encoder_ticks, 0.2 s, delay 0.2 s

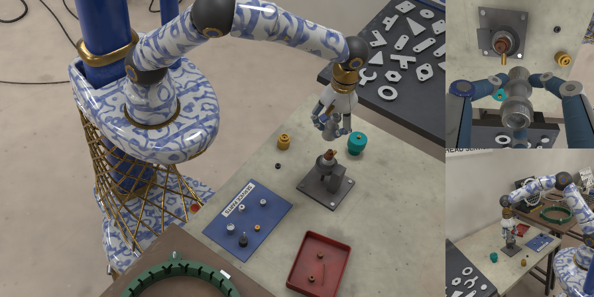R joints -10 35 43 90 -25 65 -112, 442 313 178, -1 0 -100, -99 17 1, 31, tips 0 -26 146, 20 11 146, -20 12 146. Torso joints 499. Base. Camera 983 -476 1213, -49 39 -78, 60 80 2
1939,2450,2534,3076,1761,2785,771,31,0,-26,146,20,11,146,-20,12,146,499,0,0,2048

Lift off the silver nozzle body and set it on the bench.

1819,2494,2486,3152,1724,2665,971,17,0,-7,138,-3,-1,134,2,-3,133,499,0,0,2048
